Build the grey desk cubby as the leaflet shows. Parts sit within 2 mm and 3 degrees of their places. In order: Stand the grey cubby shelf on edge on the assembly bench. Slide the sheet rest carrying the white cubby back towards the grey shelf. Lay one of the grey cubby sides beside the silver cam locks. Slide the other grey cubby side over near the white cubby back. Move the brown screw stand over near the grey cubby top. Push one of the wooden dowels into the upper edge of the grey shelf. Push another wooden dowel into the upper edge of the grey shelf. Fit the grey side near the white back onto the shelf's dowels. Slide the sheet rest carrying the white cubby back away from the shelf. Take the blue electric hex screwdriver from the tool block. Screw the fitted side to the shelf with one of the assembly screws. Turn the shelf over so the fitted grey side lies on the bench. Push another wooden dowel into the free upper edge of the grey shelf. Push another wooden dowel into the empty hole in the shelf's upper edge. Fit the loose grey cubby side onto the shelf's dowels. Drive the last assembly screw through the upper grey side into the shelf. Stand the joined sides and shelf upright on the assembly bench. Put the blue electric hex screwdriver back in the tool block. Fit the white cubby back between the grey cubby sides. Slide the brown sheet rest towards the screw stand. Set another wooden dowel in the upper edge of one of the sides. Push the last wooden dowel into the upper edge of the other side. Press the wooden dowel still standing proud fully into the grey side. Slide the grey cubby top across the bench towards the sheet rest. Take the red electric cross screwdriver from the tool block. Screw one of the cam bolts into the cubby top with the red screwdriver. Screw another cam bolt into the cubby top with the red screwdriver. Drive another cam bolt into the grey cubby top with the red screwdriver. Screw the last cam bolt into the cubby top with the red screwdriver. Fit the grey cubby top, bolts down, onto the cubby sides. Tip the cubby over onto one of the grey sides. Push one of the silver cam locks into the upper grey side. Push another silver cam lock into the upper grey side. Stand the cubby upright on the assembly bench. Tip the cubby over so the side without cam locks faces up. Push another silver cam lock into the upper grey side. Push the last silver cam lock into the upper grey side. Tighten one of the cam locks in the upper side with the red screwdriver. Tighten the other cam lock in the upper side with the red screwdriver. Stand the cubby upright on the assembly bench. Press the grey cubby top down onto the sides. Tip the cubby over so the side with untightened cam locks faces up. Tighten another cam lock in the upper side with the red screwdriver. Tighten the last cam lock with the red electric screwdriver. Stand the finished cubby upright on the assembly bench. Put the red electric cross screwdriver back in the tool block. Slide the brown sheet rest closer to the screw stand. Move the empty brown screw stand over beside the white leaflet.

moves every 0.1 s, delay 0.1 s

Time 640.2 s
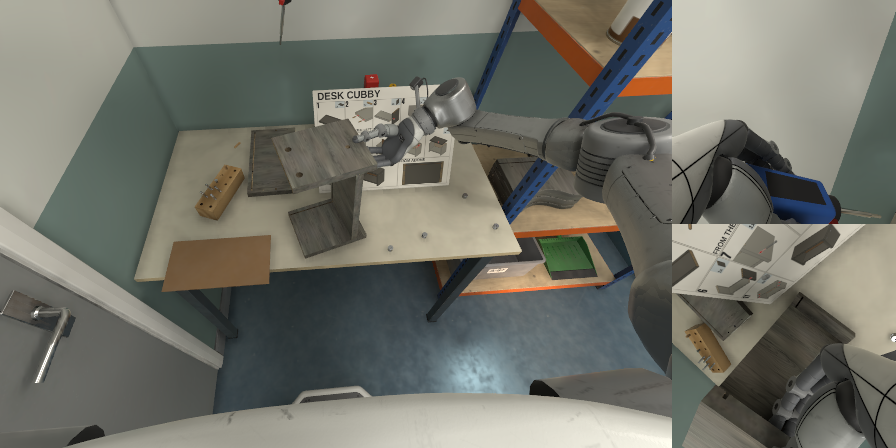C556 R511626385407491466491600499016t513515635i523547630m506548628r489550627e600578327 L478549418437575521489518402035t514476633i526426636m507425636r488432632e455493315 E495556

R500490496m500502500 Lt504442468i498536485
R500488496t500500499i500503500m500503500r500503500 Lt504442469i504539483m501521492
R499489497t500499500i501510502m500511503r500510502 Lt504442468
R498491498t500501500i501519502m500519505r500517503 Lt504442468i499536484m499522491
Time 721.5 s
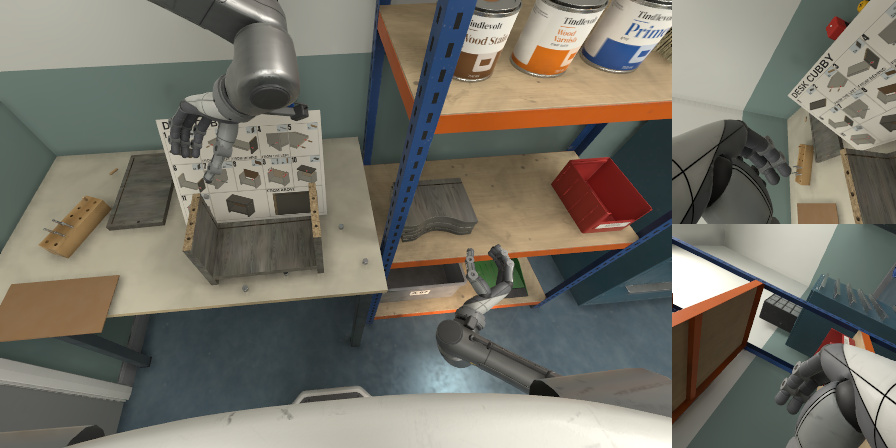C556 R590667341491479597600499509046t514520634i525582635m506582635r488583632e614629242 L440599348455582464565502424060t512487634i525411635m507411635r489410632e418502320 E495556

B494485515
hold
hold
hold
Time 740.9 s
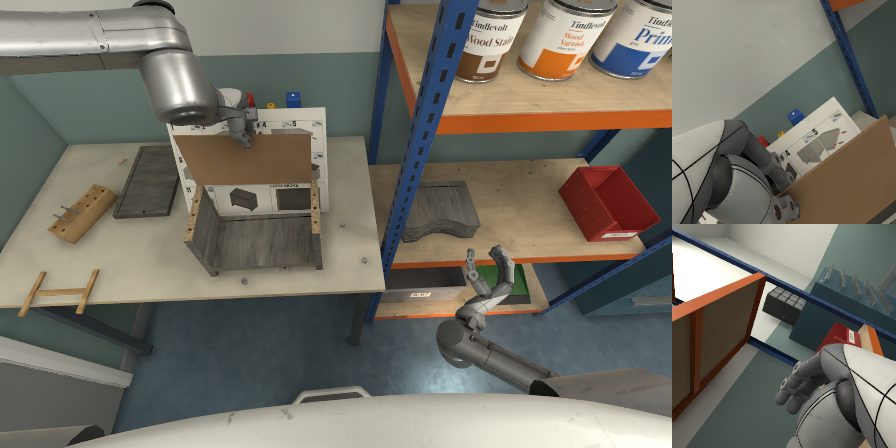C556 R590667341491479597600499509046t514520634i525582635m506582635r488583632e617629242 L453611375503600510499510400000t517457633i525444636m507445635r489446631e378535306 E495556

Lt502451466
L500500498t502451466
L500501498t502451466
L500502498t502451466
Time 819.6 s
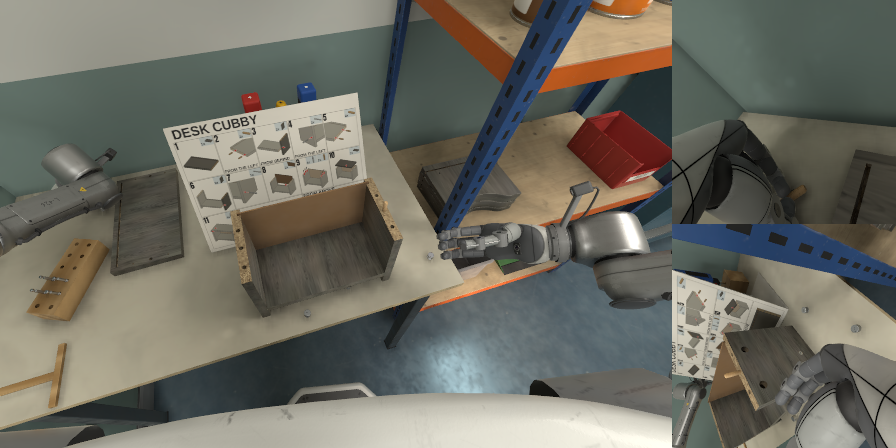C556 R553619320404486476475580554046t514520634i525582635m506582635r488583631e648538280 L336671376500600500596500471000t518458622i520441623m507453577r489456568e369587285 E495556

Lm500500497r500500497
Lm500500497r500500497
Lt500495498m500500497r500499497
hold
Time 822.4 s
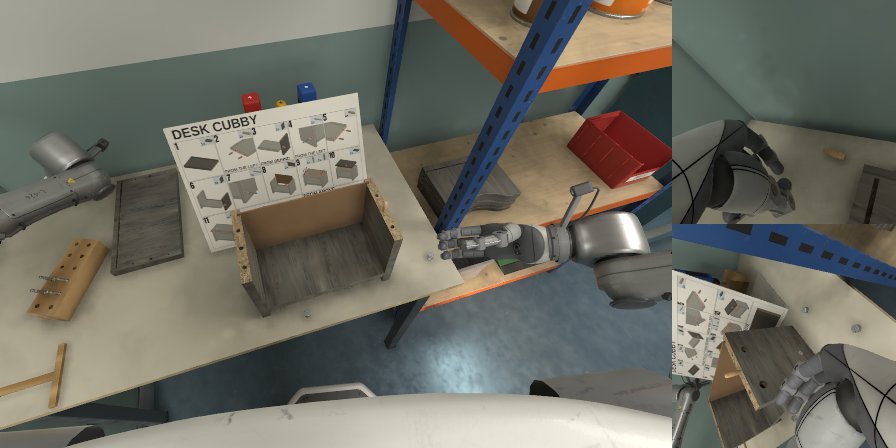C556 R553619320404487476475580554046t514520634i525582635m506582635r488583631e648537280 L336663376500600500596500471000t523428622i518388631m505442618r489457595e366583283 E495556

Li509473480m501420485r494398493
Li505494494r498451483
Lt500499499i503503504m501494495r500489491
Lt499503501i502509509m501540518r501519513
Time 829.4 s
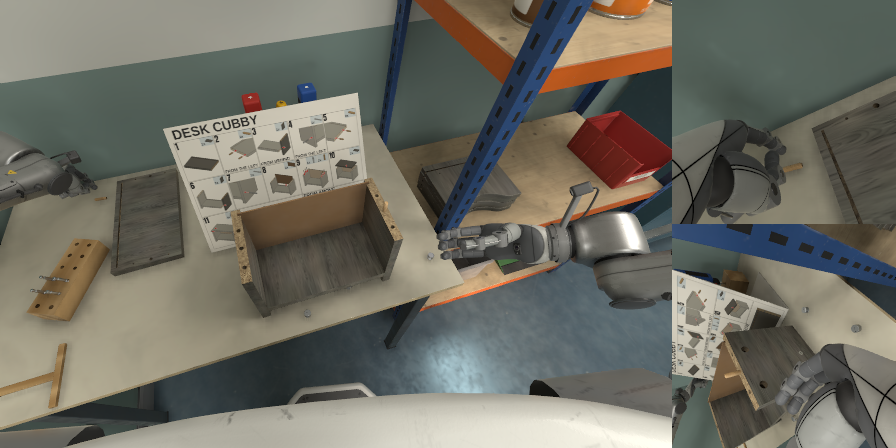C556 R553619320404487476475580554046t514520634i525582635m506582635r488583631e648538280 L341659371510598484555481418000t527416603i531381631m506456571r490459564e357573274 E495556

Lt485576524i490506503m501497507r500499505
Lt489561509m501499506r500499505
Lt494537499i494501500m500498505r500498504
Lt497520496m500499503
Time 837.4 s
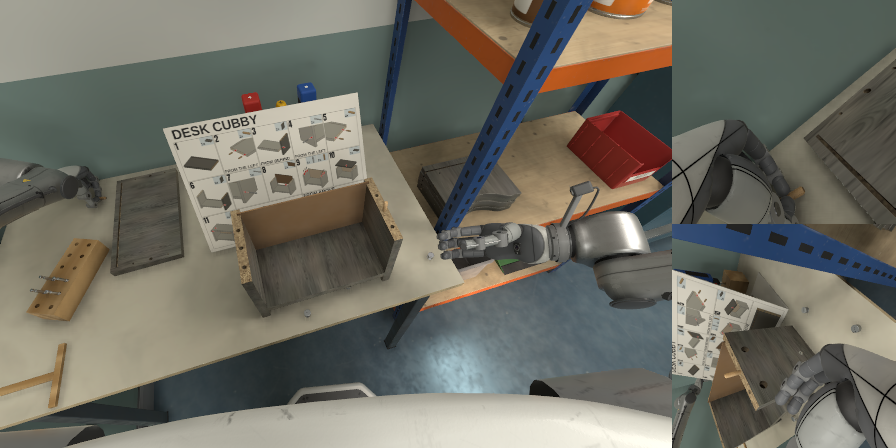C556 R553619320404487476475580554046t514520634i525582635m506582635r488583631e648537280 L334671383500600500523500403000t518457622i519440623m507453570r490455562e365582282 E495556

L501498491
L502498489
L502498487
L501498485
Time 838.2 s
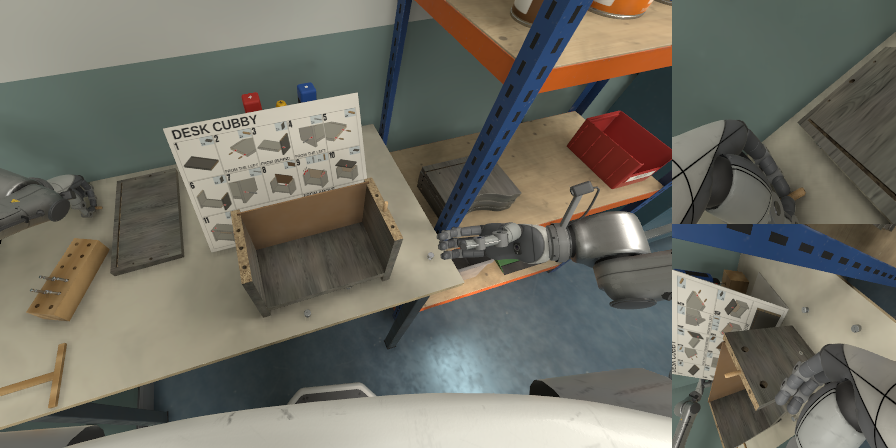C556 R553619320404487476475580554046t514520634i525582635m506582635r488583631e648537280 L335669373499600500523500403000t518457623i519440623m507452570r489454562e359580272 E495556

L500495487
L500493490
L501494493
hold
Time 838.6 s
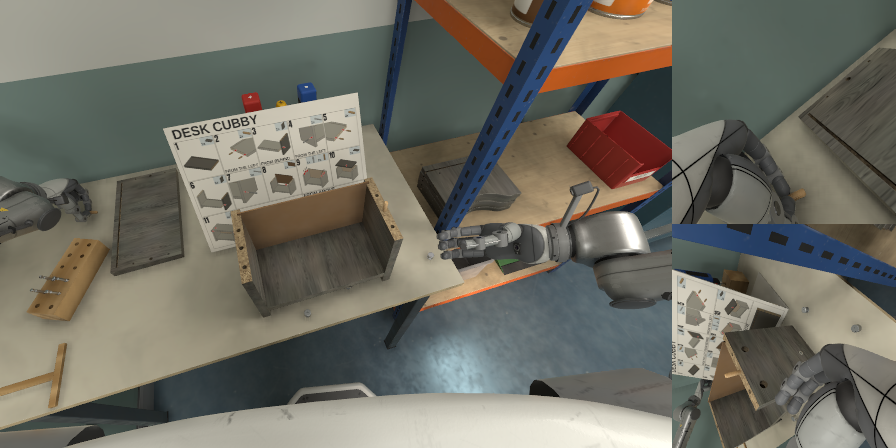C556 R553619320404487476475580554046t514520634i525582635m506582635r488583631e648537281 L335667369500600500523500403000t518457623i519440623m507452570r489454562e356578266 E495556

hold
hold
hold
R496495495504496500500 L502486495
R492490491507491499500 L504472492
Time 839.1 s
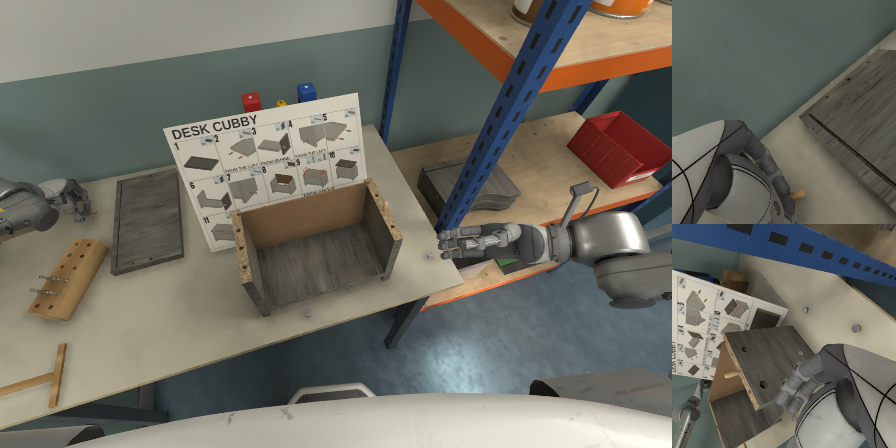C556 R553619320404487476475580554046t514520634i525582635m506582635r488583631e648537281 L335667368500600500523500403000t518457623i519440623m507452570r489454562e355578265 E495556

R490486489510488499500 L508462491500500501500
R490485489510487499500 L515461493501501502500
R490486489510487499500 L524463500502501503500e493481490
R490486489510488499500 L530468505503502505500t500496498
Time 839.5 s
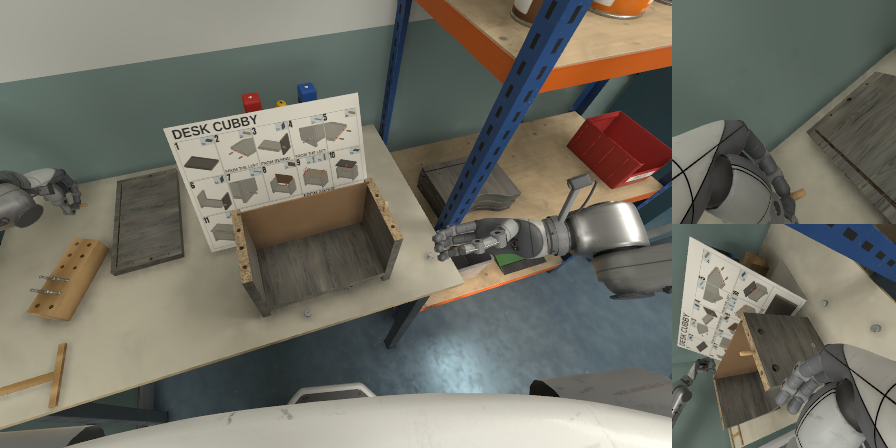C556 R549615315408492461468574559046t514520634i525582635m506582635r488583631e648535281 L338654366498600501522501403000t518457623i519440623m507452570r489454562e351570259 E495556

R489485489511488499500 L534470509503502505500
R489485489511487499500 L534470508503502505500
R489485488511487499500 L534470508504502505500
R488485488510487499500 L534470508504502506500
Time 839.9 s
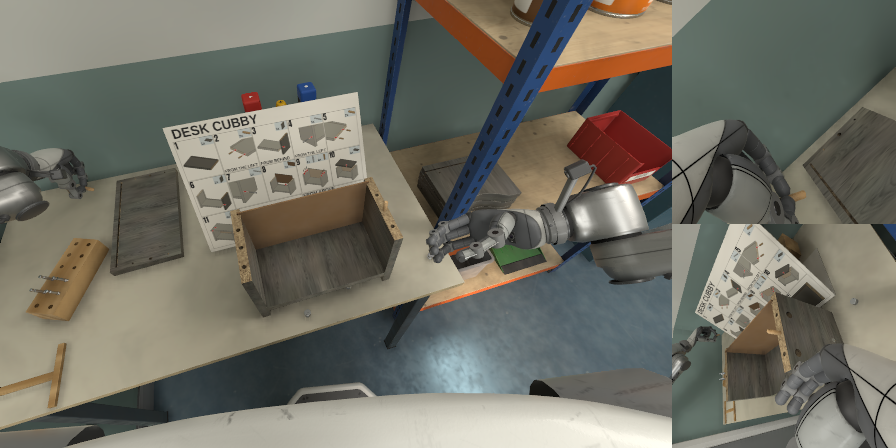C556 R545609310417500445458565563046t514520634i525582635m506582635r488583631e647532282 L351641369491599505520507402000t518457623i519440623m507452570r489454562e350566257 E495556

R488485488510487499500 L534471508503502506500
R488486489511487499500 L534470508503502506500
R487488490512488500500 L534471508504502505500t500495498
R484490491512489500500 L533470507504502505500
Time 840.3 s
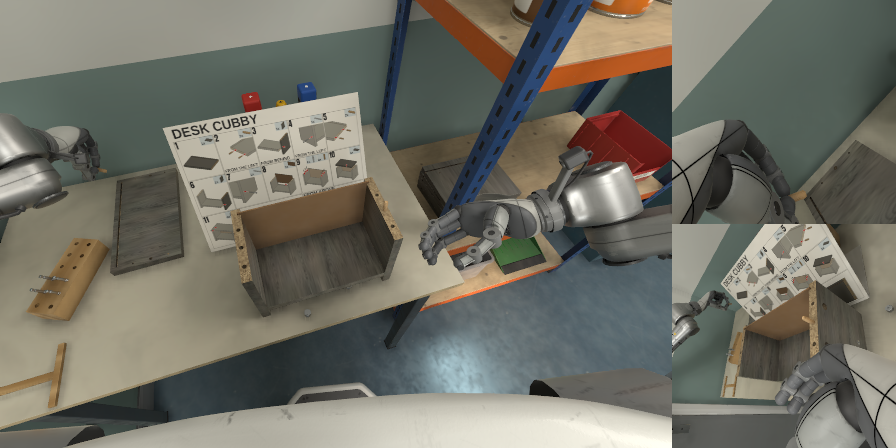C556 R541604305428511431448556564046t514520634i525582635m506582635r488583631e645529284 L364629373482598511516514402000t518457623i519440623m507452570r489454562e350565260 E495556

R482493493513491501500 L533470507503502506500t500495498
R480496495514492502500 L533470508503502506500t500495498
R479500497514493503500 L534471508503502506500t500495498e508498522
R477503499514494504500 L533470508504502506500t500495498
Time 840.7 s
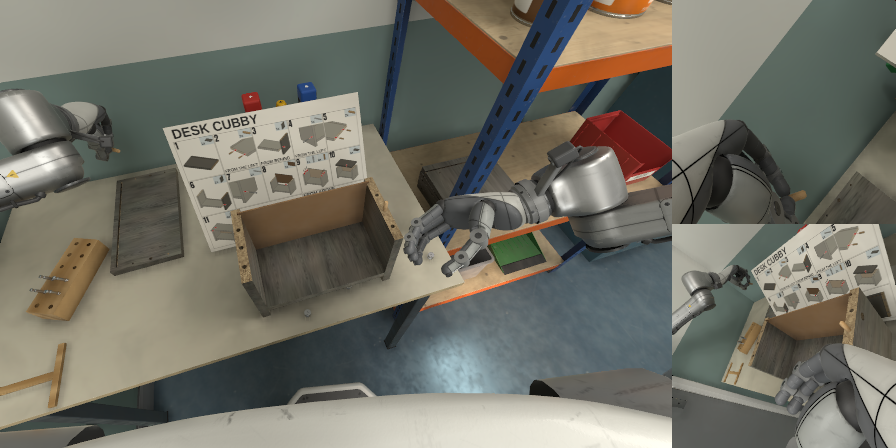C556 R534601303438524425438544565046t514520634i525582635m506582635r488583631e643529289 L378617377474595516512520403000t518457623i519440623m507452570r489454562e352565265 E495556

R476505501515496504500 L534470508504502506500t500495498
R476506501515496505500 L533471508503502506500t500495498
R476506500515496505500 L533470508503502506500t500495498
R476507501515497505500 L534470507504502506500t500495498
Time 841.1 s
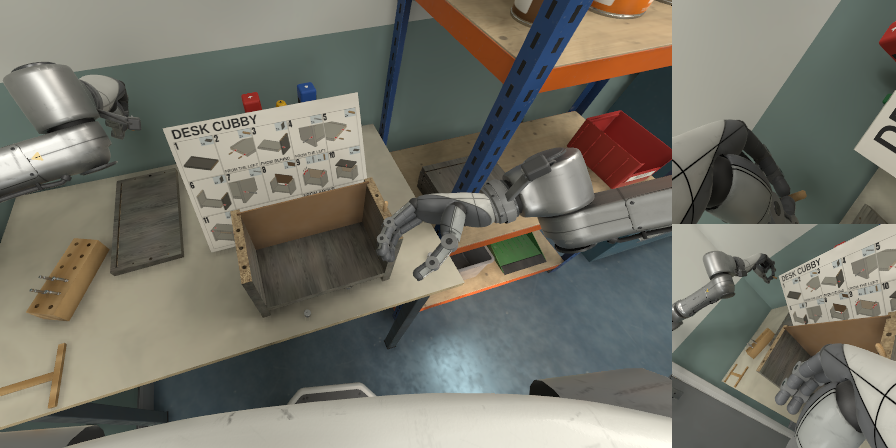C556 R524604303442536427431526567046t514520634i525582635m506582635r488583631e640536296 L391605381467592522508526404000t518457623i519440623m507452570r489454562e356565274 E495556

R476507501515497505500 L534471507504502506500t500495498e515498527
R476507501515497505500 L535472506504502506500t500495498e516495528
R476507501516497505500 L537475504504503506500t500495498
R476507501516497505500 L539478500505505507500t500495498
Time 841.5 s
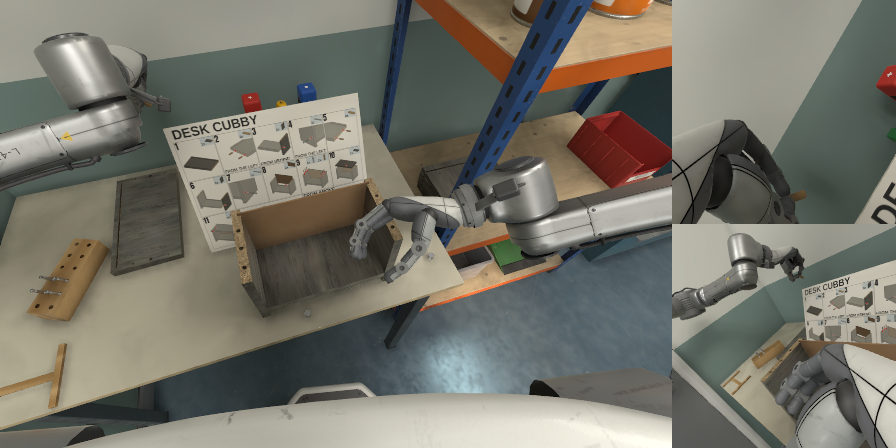C556 R514608304444547432425506566046t514520634i525582635m506582635r488583631e638548301 L405593385460587528503531405000t518457623i519440623m507452570r489454562e361564285 E495556

R477507501515497505500 L541483495506507507500t500495498
R477507501515496504500 L542487491507509508500t500495498
R479507504515497504500 L542493487507510508500t500495498
R481506507516497503500 L541497485508510508500t500495498e513508513
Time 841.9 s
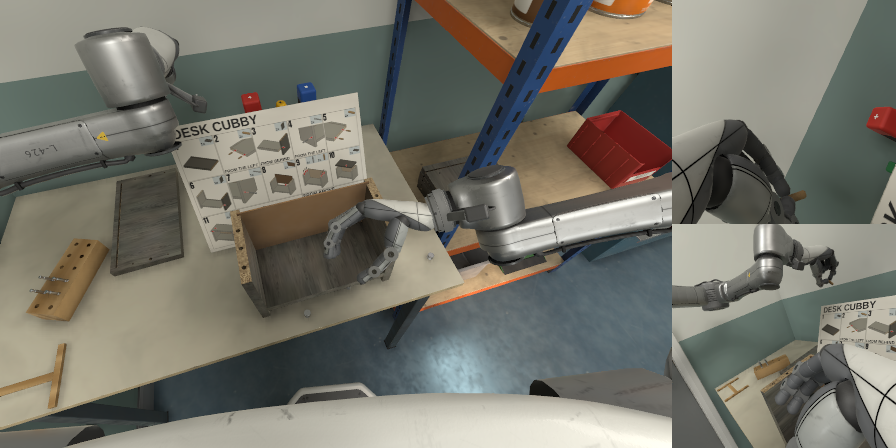C556 R504611305444557440422487561046t514520634i525582635m506582635r488583631e633560305 L421586384454580539490539408000t518457623i519440623m507452570r489454562e367565293 E495556

R486506510516498503500 L541499484508510507500t500495498e514508513
R490505513517499502500 L541499484507511507500t500495498e515509513
R495505517516500501500 L541499484507511508500t500495498e515510513
R497505520516501500500 L540499484507511508500t500495498e516509513
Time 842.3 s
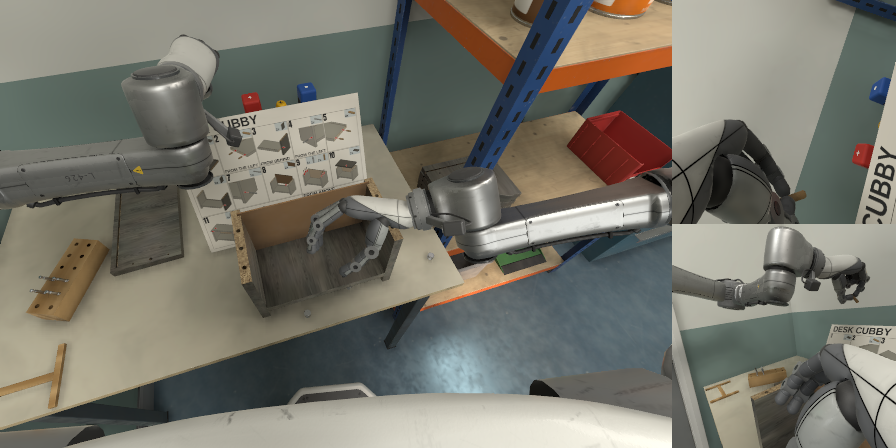C556 R498614310443567453421471554046t514520634i525582635m506582635r488583631e630568308 L438584379453570554472546416000t518457623i519440623m507452570r489454562e373569298 E495556

R500504522516502500500 L541499484508511508500t500495498e518509514
R501504522517502499500 L540499484508511507500t499495498e520508514
R501504522516501499500 L540499484507511507500t499495498e519507514
R501504521515501499500 L538500483507511507500t499495498e517507512
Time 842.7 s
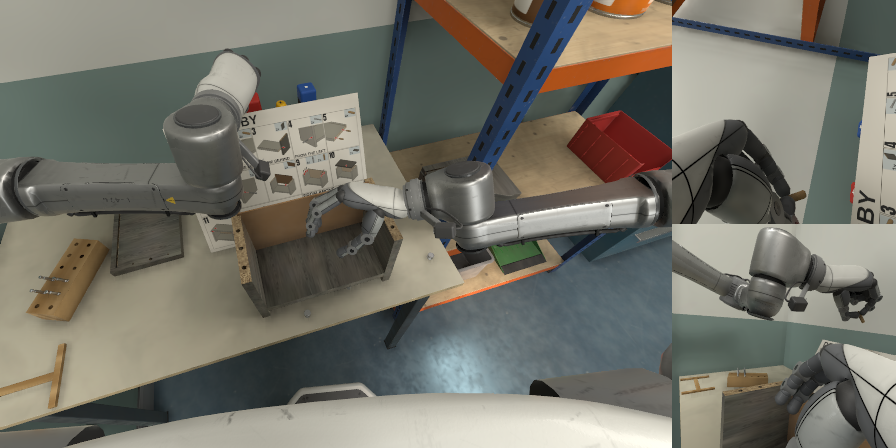C556 R497617320442576470422459547046t514520634i525582635m506582635r488583631e629571308 L455584374455557568454551427000t518457623i519440623m507452570r489454562e380573304 E495556

R501503517512501500500 L533502483507511508500t499495498e514506509
R501502512509501500500 L527502482507511508500t499495498e509502506
R500501505505501500500 L519503480506512507500t499495498e500501499
L511505478505512507500t499495498e492500494
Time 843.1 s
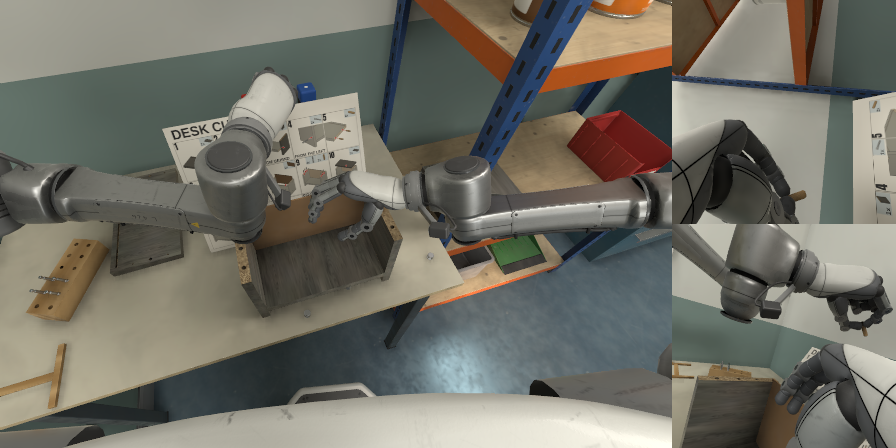C556 R498619328443580485422452540046t514520634i525582635m506582635r488583631e628573307 L470584367460545580438551440000t518457623i519440623m507452570r489454562e386575308 E495556

L502508477504513507500t499495498
R499499499 L496509477504513507500t499495498
L491510476504513508500t499495498
L488511476504513508500t499495498
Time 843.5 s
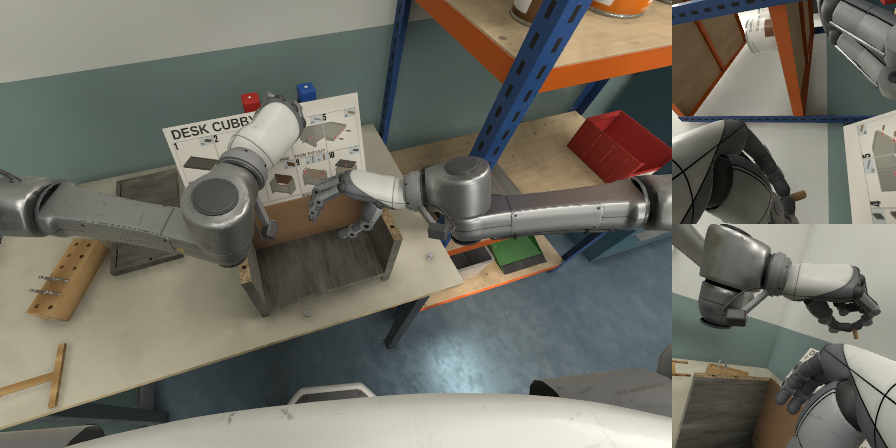C556 R498619329442581486422451539046t514520634i525582635m506582635r488583631e628574307 L473586359471536589424548456000t518457623i519440623m507452570r489454562e381574304 E495556

L487510475503513507500t499495498e470486473
L488511475503513507500t499495498e472485473
L488511476503513507500t499495498e472483472
L488511476503513508500t499495498
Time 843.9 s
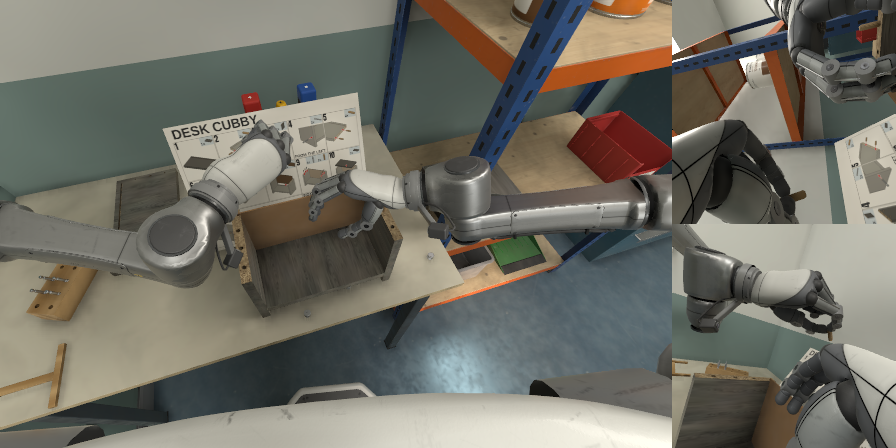C556 R498619329443581486422451539046t514520634i525582635m506582635r488583631e629574307 L469590349485528595412541474000t518457623i519440623m507452570r489454562e369570294 E495556

L487510476503513508500t499495498
L487511476504513507500t499495498
L488510477504513507500t499495498
L488511477503513508500t499495498
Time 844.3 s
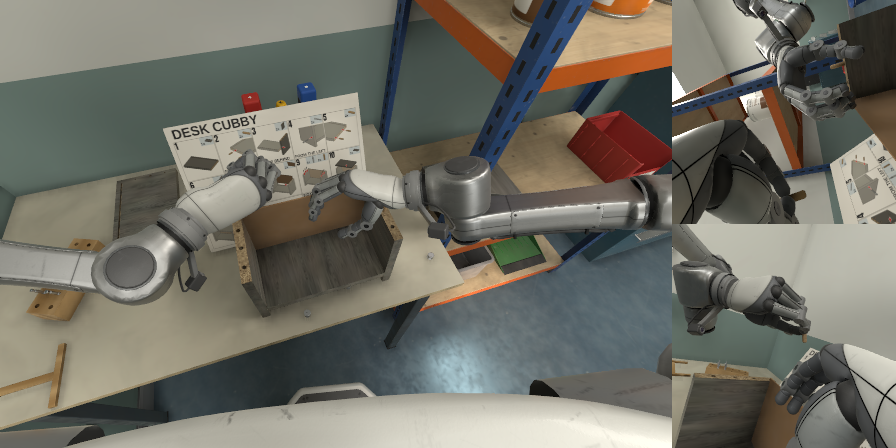C556 R498619329442581486422451539046t514520634i525582635m506582635r488583631e629574307 L466594340500522598405532493000t518457623i519440623m507452570r489454562e359564281 E495556

L488510477503513508500t499495498e486477475
L488510476503513508500t499495498e488475477
L488510477503513508500t499495498
L488511478503513508500t499495498
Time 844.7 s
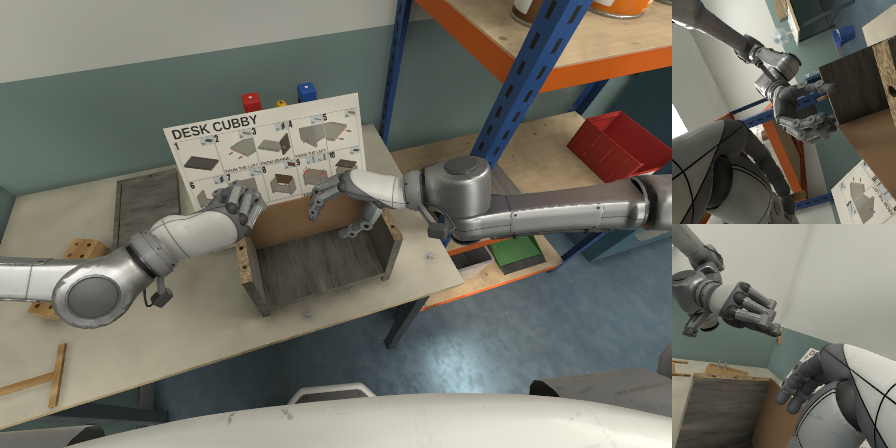C556 R498619329443581486422451539046t514520634i525582635m506582635r488583631e629574307 L462599330516517597403521512000t518457623i519440623m507452570r489454562e353556271 E495556

L489512479503512507500t499495498
L490515481502511507500t499495498
L493520486501508505500t499495498
L496523492501505503500t499495498
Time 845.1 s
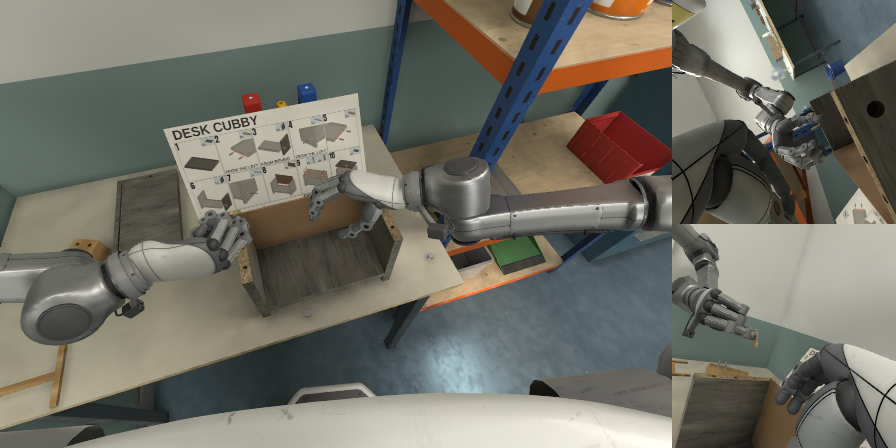C556 R498619329443581486422451539046t514520634i525582635m506582635r488583631e629574307 L458604321530515594405510529000t518457623i519440623m507452570r489454562e350549264 E495556

L498523496t499495498
L499518498t499495498
L500510499t499495498
Lt499495498
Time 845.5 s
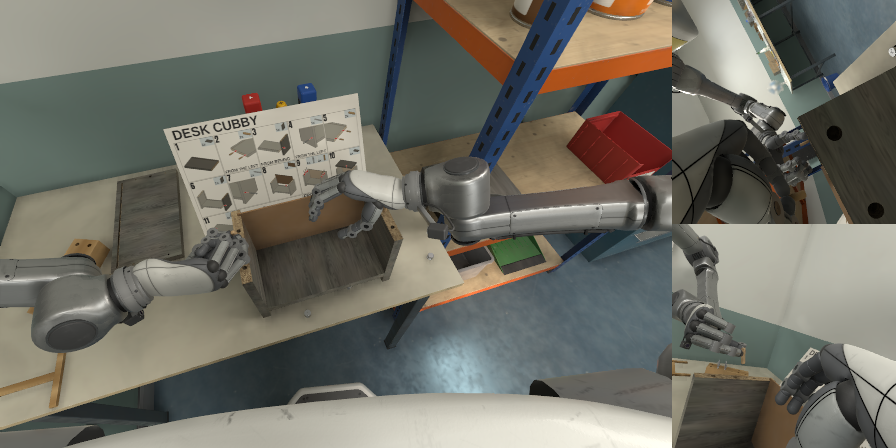C556 R498619329443581486422451539046t514520634i525582635m506582635r488583631e629574307 L457613319534515593406507533000t518457623i519440623m507452570r489454562e351552265 E495556

Lt499495498
Lt499495498
Lt499495498
Lt499495498
L500500500t499495498
R501500499 Lt499495498
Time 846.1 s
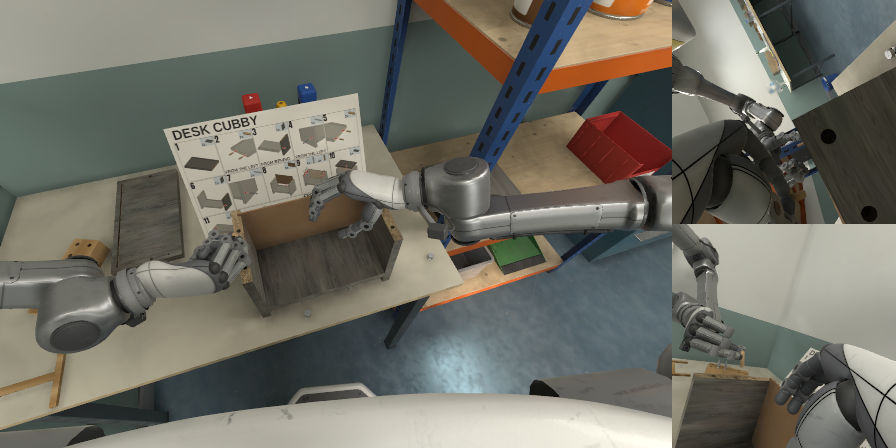C556 R498619329443581486422451539046t514520634i525582635m506582635r488583631e629574307 L457614319534515593406507533000t518457623i519440623m507452570r489454562e351553265 E495556

Lt499495498
Lt499495498
R501499499 Lt499495498
Lt499495498
L501499499498500501500t499495498
L501500499496500503500t499495498
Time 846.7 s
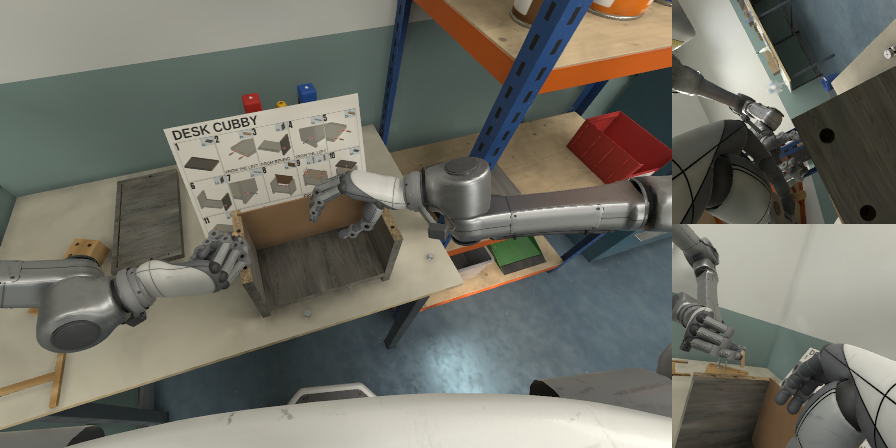C556 R498619329443581486422451539046t514520634i525582635m506582635r488583631e629574307 L457615319534515593406507533000t518457623i519440623m507452570r489454562e351553265 E495556

L501500499495500503500t499495498
L500500498494500504500t499495498
L501500498493500504500t499495498
L501499498493500504500t499495498
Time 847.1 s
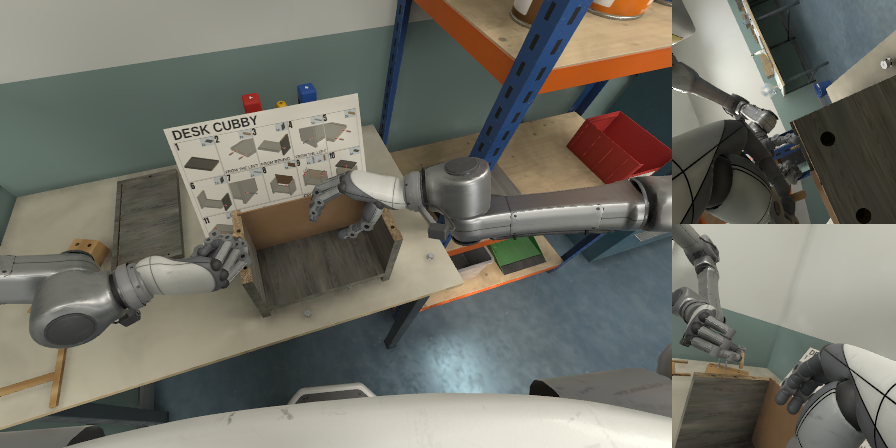C556 R498619329443581486422451539046t514520634i525582635m506582635r488583631e629574307 L457615319533524591406505533000t518457623i519440623m507452570r489454562e351551265 E495556

L501500499494500503500t499495498
L500500499494500503500t499495498
L501500499494500504500t499495498
L501500499494500504500t499495498
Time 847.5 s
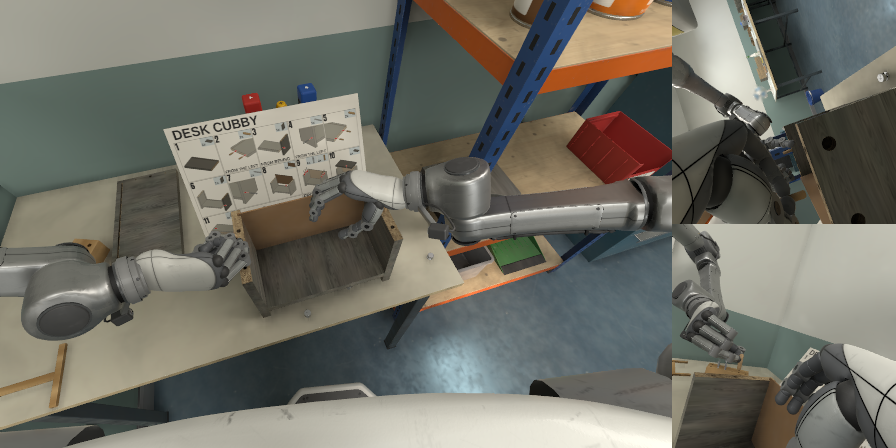C556 R498619329443581486422451539046t514520634i525582635m506582635r488583631e629574307 L457616319532534589405504532000t518457623i519440623m507452570r489454562e350548265 E495556

L501501499494500504500t499495498
L501502499495500503500t499495498
L501503499496500502500t499495498
L501504499t499495498
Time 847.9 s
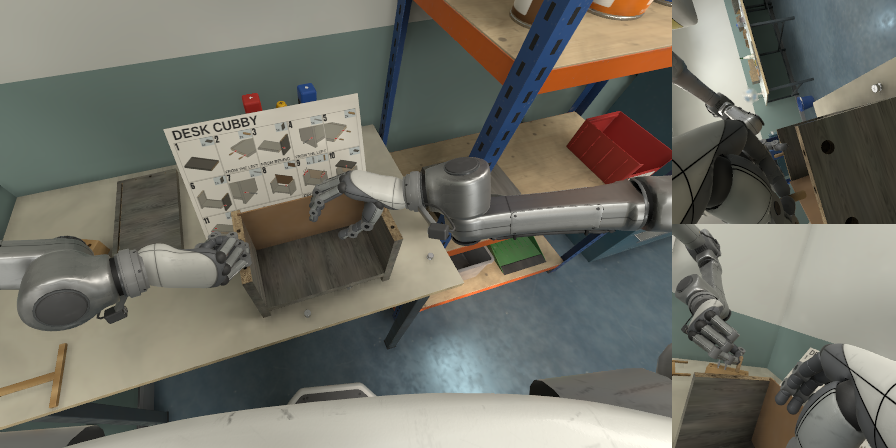C556 R498619329443581486422451539046t514520634i525582635m506582635r488583631e629574307 L457617319530542586405502532000t518457623i519440623m507452570r489454562e351546265 E495556

L500504499t499495498
Lt499495498
Lt499495498
Lt499495498
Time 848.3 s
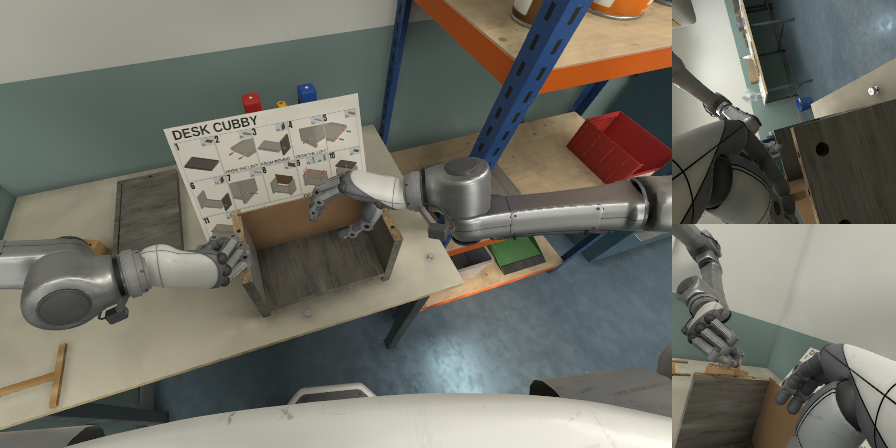C556 R498619329443581486422451539046t514520634i525582635m506582635r488583631e629574307 L457619319530544585405502532000t518457623i519440623m507452570r489454562e351547265 E495556

Lt499495498
Lt499495498
L502500499t499495498
Lt499495498
L501501499t499495498
Lt499495498
L501501498t499495498
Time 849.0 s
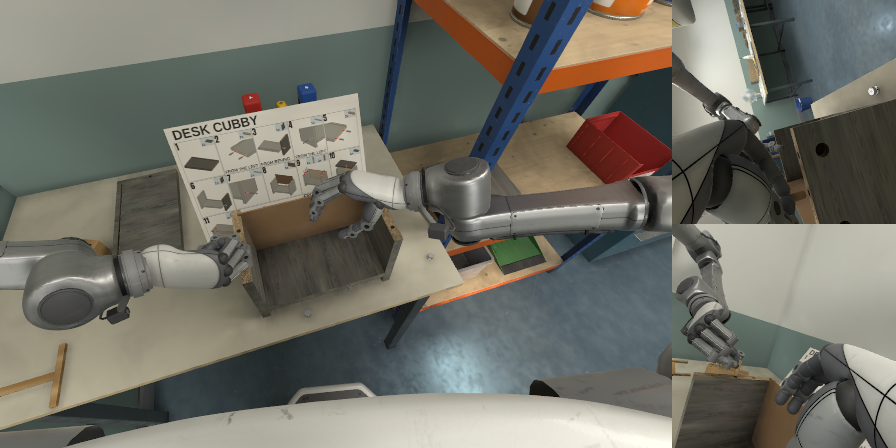C556 R498619329443581486422451539046t514520634i525582635m506582635r488583631e629574307 L457619319530544585405502532000t518457623i519440623m507452570r489454562e351547266 E495556

L501501498t499495498
L501501499t499495498
L500501499t499495498
L500501499t499495498
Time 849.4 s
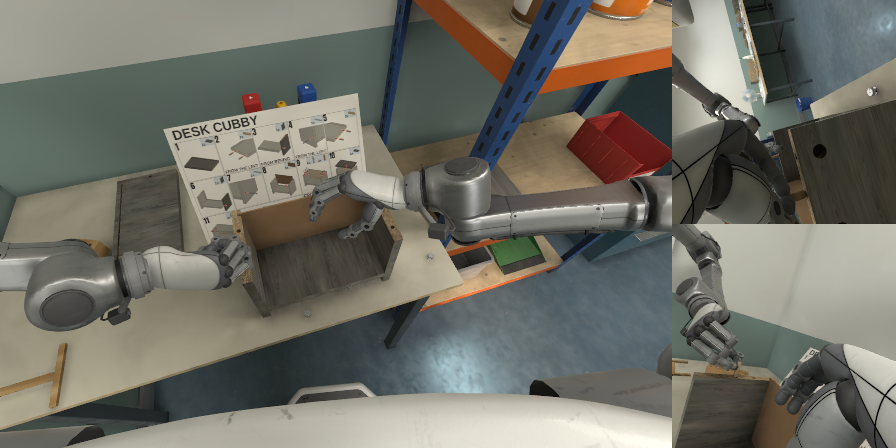C556 R498619329443581486422451539046t514520634i525582635m506582635r488583631e629574307 L457620319530544585405502532000t518457623i519440623m507452570r489454562e351548266 E495556

L501501499t499495498
L501501499t499495498
L501501499t499495498
Lt499495498
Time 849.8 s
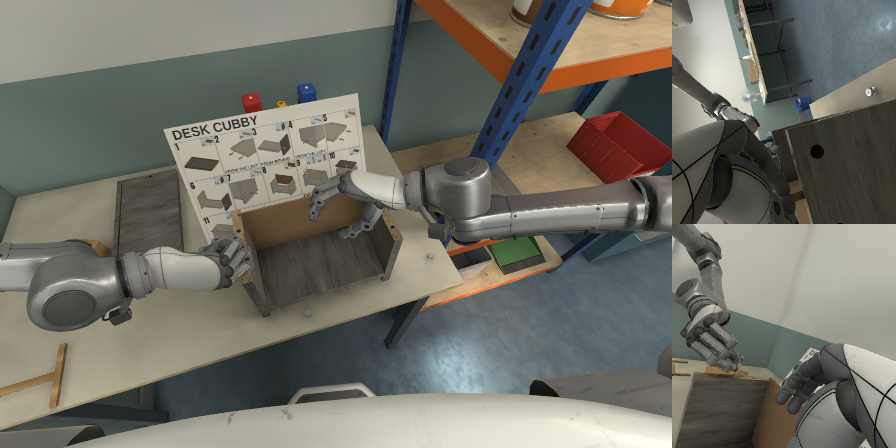C556 R498619329443581486422451539046t514520634i525582635m506582635r488583631e629574307 L457620319530544585405502532000t518457623i519440623m507452570r489454562e351548266 E495556

Lt499495498
Lt499495498
Lt499495498
Lt499497499i500502499
Lt500499500i500500501
Lt500501500i500499500
L501499499
Lt500502500i500498500
Lt500502500i500498500
Lt499506500i499495500
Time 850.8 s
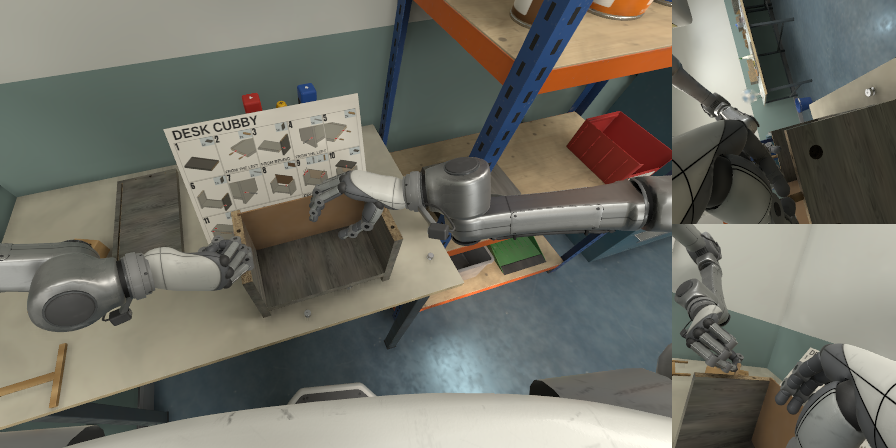C556 R498619329443581486422451539046t514520634i525582635m506582635r488583631e629574307 L457621319530544585405502532000t518459623i519439623m507452570r489454562e351548266 E495556

Lt499508500i499493500m500501505r500501504
Lm500500507r500501506
Lm500501508r500501506
Lm500500505r501501505
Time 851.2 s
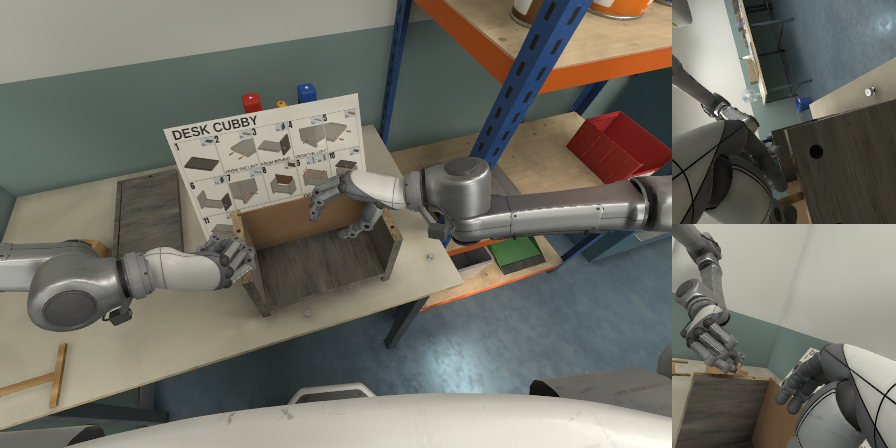C556 R498619329443581486422451539046t514520634i525582635m506582635r488583631e629574307 L457620319530544585405502532007t517466623i518432623m507453574r489455565e351548266 E495556

Lm500500503r501501504
hold
Lm500500501r500500501
hold
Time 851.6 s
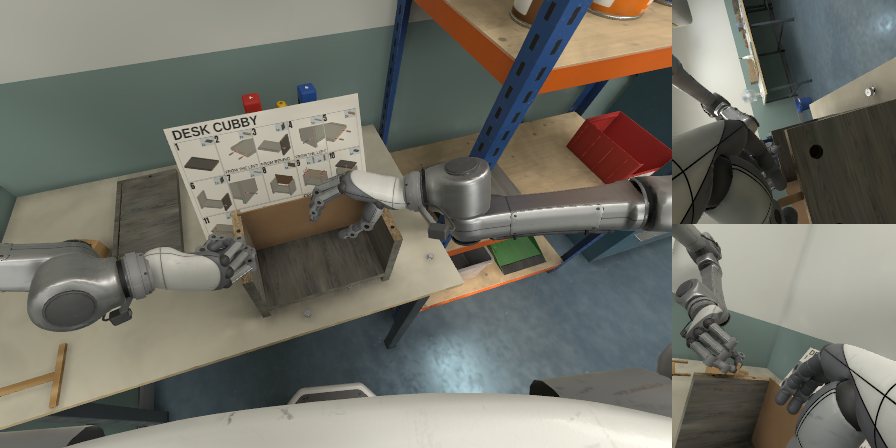C556 R498619329443581486422451539046t514520634i525582635m506582635r488583631e629574307 L457620319530544585405502532009t517467623i518431624m507453580r489456571e351548266 E495556

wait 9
L501498498
L501496498
L500492499
L500488499e501490500
L501484499
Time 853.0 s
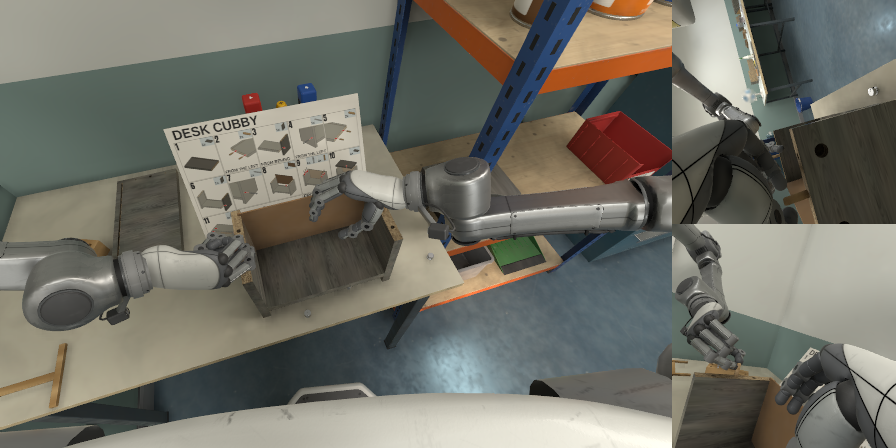C556 R498619329443581486422451539046t514520634i525582635m506582635r488583631e629574307 L457618319529544585405502532009t517467623i518431624m507453580r489456571e351547265 E495556

L502480499
L501482499
hold
L501497499
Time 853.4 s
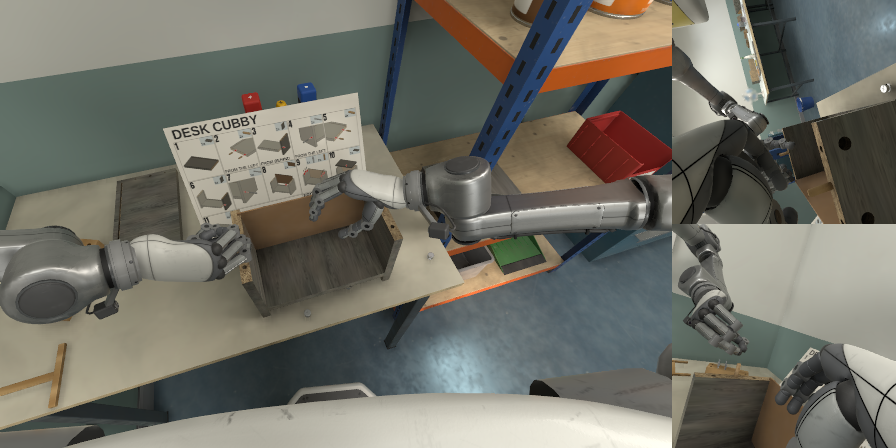C556 R498619329443581486422451539046t514520634i525582635m506582635r488583631e629574307 L457611318529544585405502532009t517467623i518431624m507453580r489456571e350542263 E495556

hold
hold
Li499499502
Lt498507506i498489508
Lt495523512i497473512
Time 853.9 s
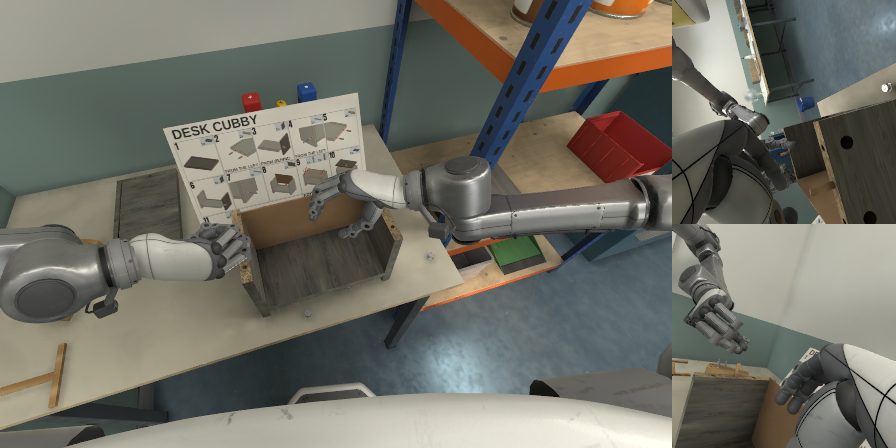C556 R498619329443581486422451539046t514520634i525582635m506582635r488583631e629574307 L457611319530544585405502532009t517467623i518431624m507453580r489456571e350541263 E495556

Lt493536510i498467509
Lt494534504i500473503
Li502483498
Lt498510498i501492498
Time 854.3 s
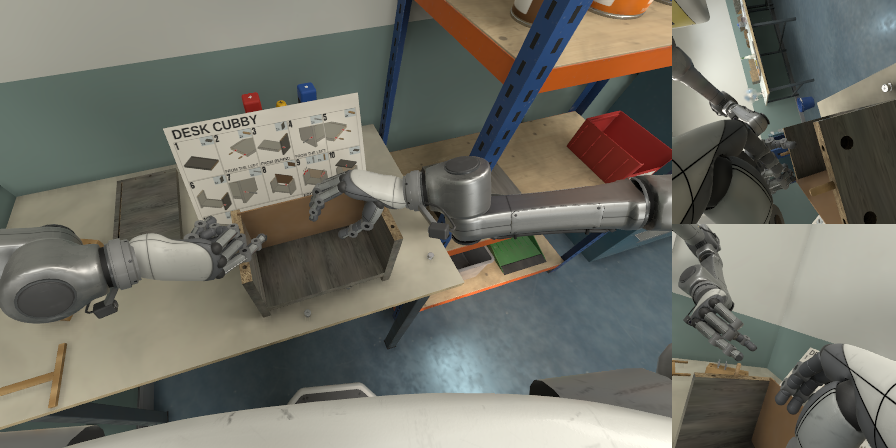C556 R498619329443581486422451539046t514520634i525582635m506582635r488583631e629574307 L457611319530544585405502532060t510500635i515396636m507453580r489456571e350541263 E495556

hold
hold
R507500485495500501500 L502498499496500502500t501496500i500502500
R514501471490500502500 L503497498491501504500t501492501i500506501
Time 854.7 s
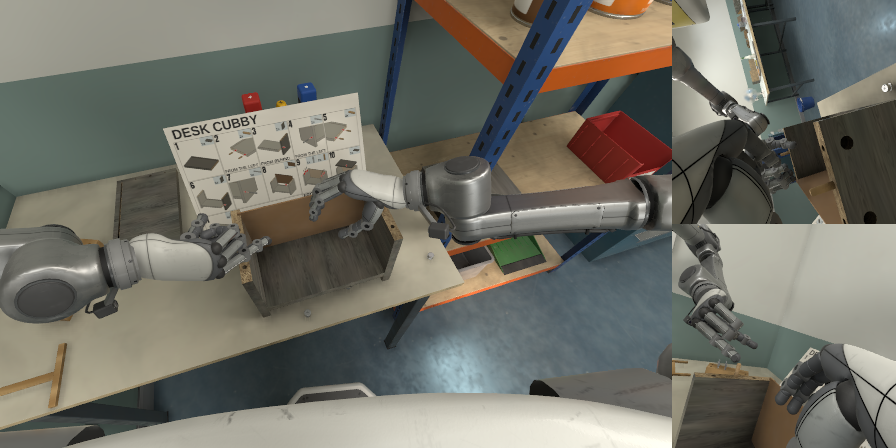C556 R498619329443581486422451540046t514520634i525582635m506582635r488583631e629574307 L457611318529544585405502532072t509510633i516391635m507453580r489456571e350541263 E495556

R520503459486500503500 L504497498489501505500t502490501i500508500
R523504453484500504500 L504497498489501505500t502490500i500505499
R524505451483500504500 L504498499489501505500t502489500i500503498
R524505452482500503500 L503498499489501504500t502490500i500504499e503501504
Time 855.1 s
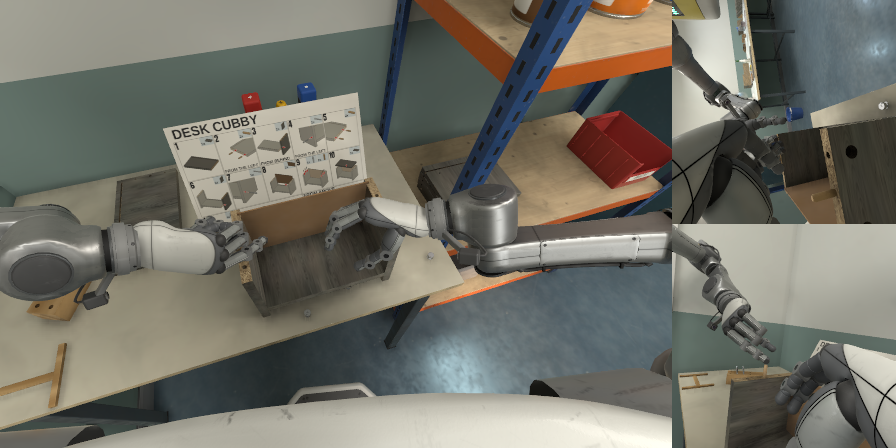C556 R506620311439574470424457549046t514520634i525582635m506582635r488583631e636576296 L458611318527558577406500533054t511498634i516401636m507453580r489456571e351538265 E495556

R525509455482501502500 L503498499489501504500t502490500i500507500e502506504
R526512459481502501500 L503498498489501504500t502490500i500510500e503503507
R526515465481504500500 L504497499489501505500t502490500i500511500
R526516471481505499500 L504497499489500505500t502491500i500511500
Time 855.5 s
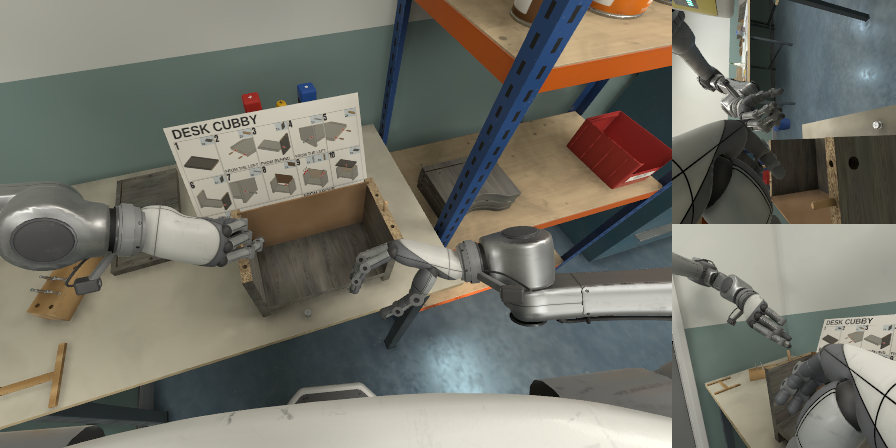C556 R517624293436562454427470561046t514520634i525582635m506582635r488583631e645576280 L459611318524571566406500534037t513485634i516410636m507453580r489456571e352538267 E495556

R526519475482506498500 L504498499488500505500t502492500i500511500
R525520478482506497500 L503498500488501504500t501493500i500511500
R524520480482506497500 L503498500489501504500t501493500i500511500
R522521484482507497500 L502498499489501504500t501492500i500511500
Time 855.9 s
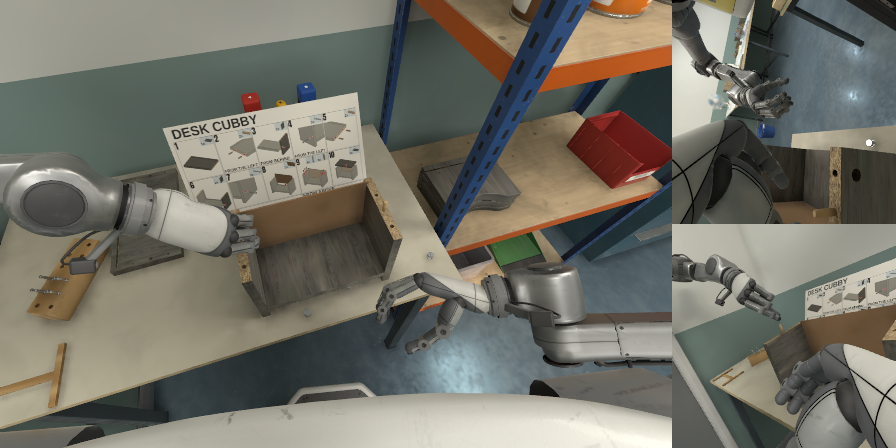C556 R527631283433551445432490573046t514520634i525582635m506582635r488583631e650573267 L460610317520583552407500536021t514475634i517424636m507453580r489456571e354536273 E495556

R520522487483508496500 L502498499490501504500t502491500i500506499
R519524491484509495500 L502498499491501504500t501492500i500506499
R518525495484509495500 L502499499t500499499i501505499
R516525498484509495500 L501499499498500501500t500497499i501508499m500500497r500500497
